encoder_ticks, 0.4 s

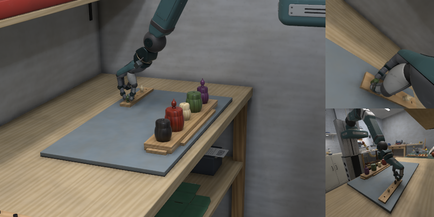R joints 13 88 62 -7 0, 710 -139 45, 0 0 -100, 97 -23 0, 4, tips 15 32 124, 16 59 126, 7 43 74. Torso joints 844. Base. Camera -90 1494 623, 36 -88 -33, -93 -37 -2
2200,3051,2751,1967,2046,4,15,32,124,16,59,126,7,43,74,844,0,0,2048

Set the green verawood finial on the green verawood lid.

2200,3039,2764,1966,2046,0,16,40,122,17,52,123,7,43,72,844,0,0,2048
